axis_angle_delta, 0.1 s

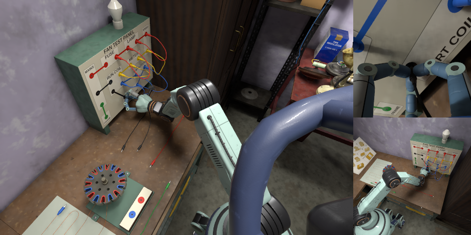R 668 -294 129, 99 0 -13, -13 0 -99, 6, tips 0 -12 130, 11 4 131, -9 4 131. Base. Camera 140 236 852, 26 -58 -77, -88 -46 5

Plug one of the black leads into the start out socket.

position: 0.2 0.0 0.1; rotation: -0.63 -0.77 -0.12 0.1; gripper: 0.0; thumb: 0.0 0.4 -0.2; index: -1.2 -0.3 -0.7; middle: 1.0 -0.4 -0.7
base: 0.0 0.0 0.0
